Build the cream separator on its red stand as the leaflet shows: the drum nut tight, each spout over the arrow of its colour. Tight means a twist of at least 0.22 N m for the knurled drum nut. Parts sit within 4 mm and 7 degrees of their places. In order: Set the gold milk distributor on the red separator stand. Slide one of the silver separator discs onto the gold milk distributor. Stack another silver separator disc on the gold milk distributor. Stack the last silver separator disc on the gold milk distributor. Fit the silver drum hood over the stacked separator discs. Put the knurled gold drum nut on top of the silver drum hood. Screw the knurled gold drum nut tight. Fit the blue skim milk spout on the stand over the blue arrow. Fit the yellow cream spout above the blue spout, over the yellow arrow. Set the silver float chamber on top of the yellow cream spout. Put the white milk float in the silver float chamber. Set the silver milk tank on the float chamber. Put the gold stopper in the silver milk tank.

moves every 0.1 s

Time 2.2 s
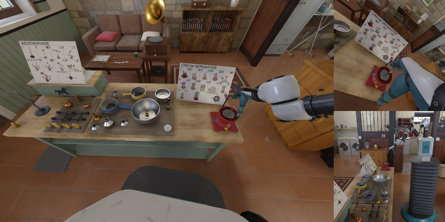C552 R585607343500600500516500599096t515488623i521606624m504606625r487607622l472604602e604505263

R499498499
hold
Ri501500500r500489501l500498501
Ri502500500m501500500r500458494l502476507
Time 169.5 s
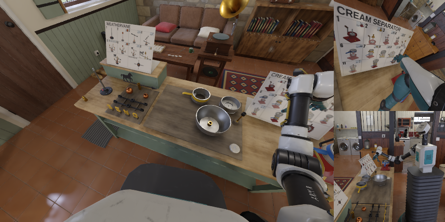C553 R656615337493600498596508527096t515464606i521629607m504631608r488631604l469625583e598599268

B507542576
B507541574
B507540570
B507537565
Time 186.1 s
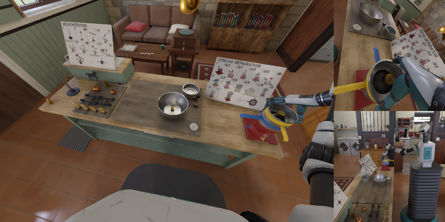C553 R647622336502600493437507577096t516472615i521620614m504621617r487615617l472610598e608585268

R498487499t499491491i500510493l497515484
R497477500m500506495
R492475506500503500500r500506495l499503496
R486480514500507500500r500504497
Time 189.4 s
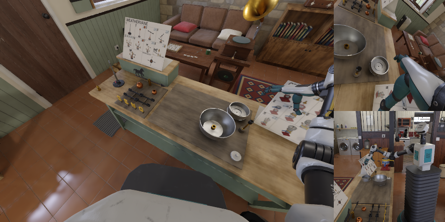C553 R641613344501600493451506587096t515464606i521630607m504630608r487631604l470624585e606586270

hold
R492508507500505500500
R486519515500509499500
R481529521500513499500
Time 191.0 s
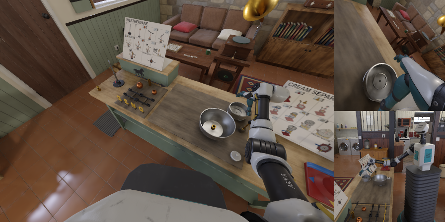C553 R622646369500600493500507600096t515464606i521630607m504630608r487631604l470624585e583603280

hold
R499506499
R500518499
R499526499
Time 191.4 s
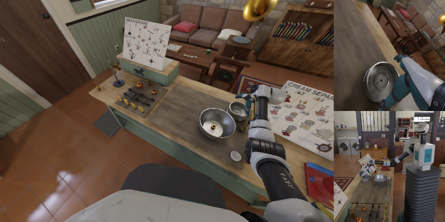C553 R622652369500600493500507600096t515464606i521630607m504630608r487631604l470624585e582603280

R499524500
R499515500
hold
R498499499
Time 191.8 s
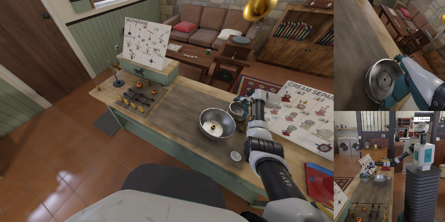C553 R622657369500600493500507600096t515464606i521630607m504630608r487631604l470624585e581602281

R498498498500501500500
hold
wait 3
R499497500
hold
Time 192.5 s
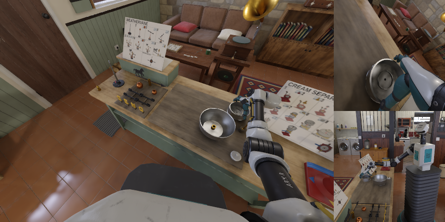C553 R622658369500600493501507600096t515464606i521630607m504630608r487631604l470624585e581603281

R499498500
hold
hold
hold
Rt500504505i500494505m500495504r500494505l502495506
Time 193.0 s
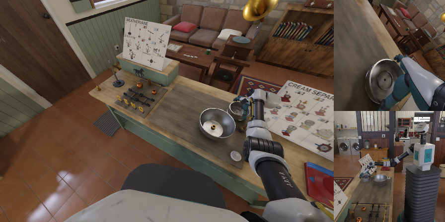C553 R622658369500600493501507600096t515464606i521630607m504630608r487631605l470624585e581602281

R499499499500499499500
Ri500494505m500496504r500495505l502495505
R499498499500500500500t500502503i500494505m500496504r500495504l501495505
Rt500503502i500494504m500496504r500494504l500496504
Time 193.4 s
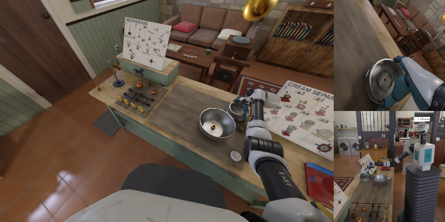C553 R622658369500600493500507600096t515469612i521621615m504624614r487623612l472616593e581602281

Rt500504502i500494504m500495504r500494504l500496504
Rt500504502i500499501m500495504r500495504l500495504
Rm500495504r500495503l500495504
Rt500497498m500495503r500495503l500495503
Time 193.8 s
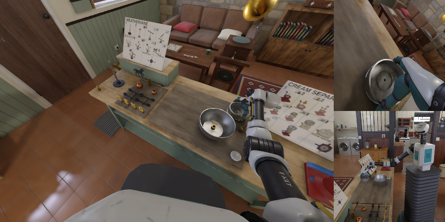C553 R622658369500600493500507600096t516472614i521620616m504618619r488616616l472610598e581602281

Rm500494503r500495503l500496503
Rt500503502i500495502m500498500l500499500
Rt500514507i500490504m500496500l500501500
Rt500523510i500486505m500494501
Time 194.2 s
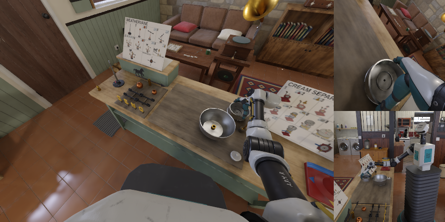C553 R622658369500600493500507600096t516475616i521617617m504616620r488612619l472609599e581602281

R498498499t500523508i500486505m500491502
Rt500520507m501489503r500495502
R498496500t500519506i499485506r500494502
R498481500t499518506
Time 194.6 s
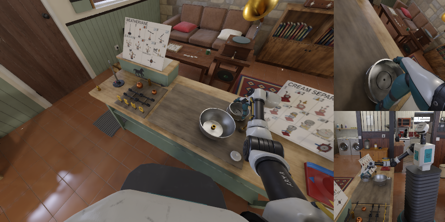C553 R622657369500600492500508600096t517477617i521616617m504615620r487611619l472609599e581602281

R499463499
R500446499
R500441497t497518506
R506440493500501500500
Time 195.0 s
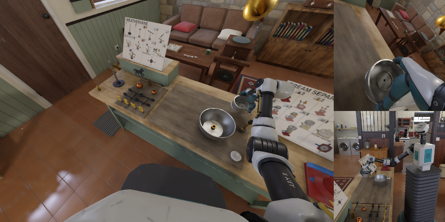C553 R622637368501600493500507600096t516476617i521616618m503615620r487611619l472609599e583602280

R514443488500502500500
R526453479500508500500t497517506r501496501
R535464471500514500500
R541476465500518501500
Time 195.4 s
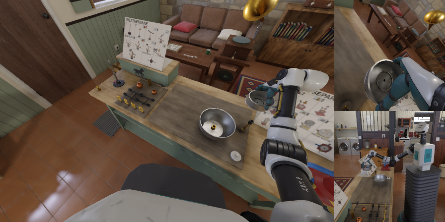C553 R634620359500600493514507599096t516475617i521615618m503614621r487611619l472609599e592598276

R543483464500518501500
R544487463500518500500t497517505
R544487463500518500500
R543488463500518500500
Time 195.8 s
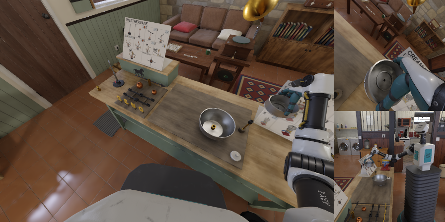C553 R652616345497600494539507592096t516476617i521615618m503615621r487611619l472609599e603596264

R544487464500518500500
R545487463499518499500t497515505m501489502r501495502
R544487463499518499500
R544487463500518500500
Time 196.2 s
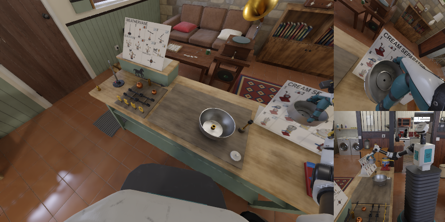C553 R671612330496600494561507579096t516476617i521615618m503614621r488611620l472609599e612590255

R544487463500518500500t496514505r501496501
R544487463500518499500
R543487463500518499500
R541487464500518499500
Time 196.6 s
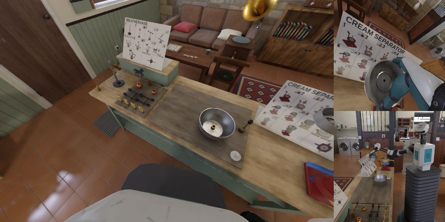C553 R690607316494600496579507561096t514475617i521615618m503614621r488610619l472609599e617583250

R537488467500516500500t498514504i498487504m502489502
R522492479500509500500
R507496492500503499500
R498497499r501495502
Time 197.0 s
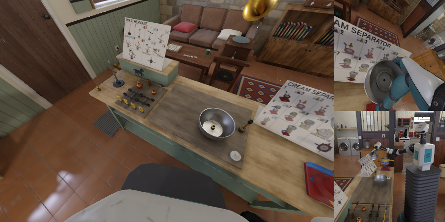C553 R698606309494600497586507551096t515476617i521615618m504614621r488611619l472609599e619579251

hold
hold
Rm501488502r501496501
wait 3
R497497499 B497501495
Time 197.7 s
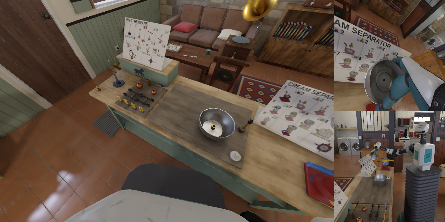C553 R698605309494600496586507551096t515476617i521615618m504614621r488611620l472609599e619579250

B487504481
B474509463
B465512450
B464512447
